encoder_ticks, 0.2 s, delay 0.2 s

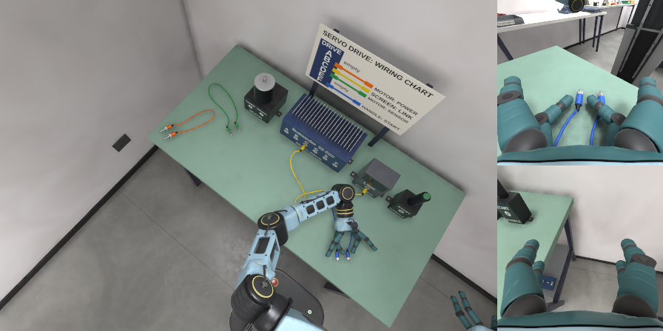R joints -19 32 29 131 53 -62 80, 480 -359 144, 83 19 -53, 22 -98 0, 112, tips 19 -66 131, 19 66 131, -19 66 131, -19 -66 131. L joints 42 18 -48 60 110 -104 -12, 392 30 42, -66 -68 -31, -71 70 0, 112, tips 19 86 120, 19 -86 120, -19 -19 131, -19 18 131. Torso joints 725. Base. Camera 132 296 1187, 24 20 -95, 62 -78 0
1828,2410,2373,3538,2648,1346,2957,112,19,-66,131,19,66,131,-19,66,131,-19,-66,131,2525,2254,1502,2729,3304,865,1908,112,19,86,120,19,-86,120,-19,-19,131,-19,18,131,725,0,0,2048

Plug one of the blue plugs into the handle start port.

1828,2410,2373,3538,2648,1346,2957,112,19,-66,131,19,66,131,-19,66,131,-19,-66,131,2521,2244,1499,2711,3296,875,1895,112,19,85,120,19,-86,120,-19,-19,130,-19,19,131,725,0,0,2048
